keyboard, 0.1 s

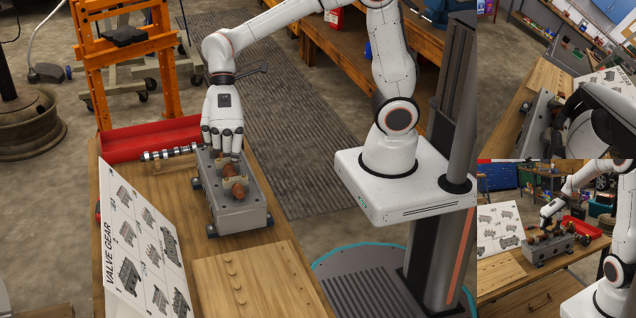R -55 805 1198, -2 100 0, 3 0 -100, 0, tips 24 53 155, 26 78 157, 9 64 90, -14 61 80, -31 59 73. Base. Camera 958, -3 56 83, 100 5 0

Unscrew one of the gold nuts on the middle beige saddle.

> s1 q6
